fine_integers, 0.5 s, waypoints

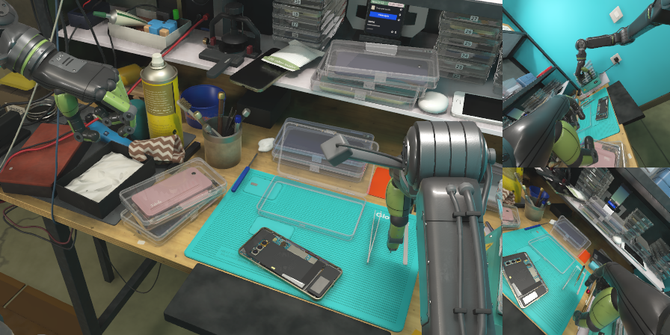R 478 -418 142, 0 1 -100, 99 17 0, 32, tips 15 14 124, 15 79 126, 6 44 74, -10 40 66, -22 39 60. L 420 -17 197, 5 -33 -94, -17 93 -33, 20, tips 17 -23 106, 17 -71 108, 6 -44 74, -10 -40 66, -21 -39 60. Camera -55 -448 642, 71 32 -63, 41 -91 0
47826,-41805,14200,-20185,-24003,-35,3235,1516,1415,12422,1522,7927,12556,621,4374,7435,-1002,4005,6596,-2167,3888,5961,42048,-1676,19726,-2708,30609,-5243,1969,1674,-2268,10640,1683,-7111,10803,642,-4363,7443,-1001,-4029,6573,-2141,-3899,5963

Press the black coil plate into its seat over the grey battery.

done
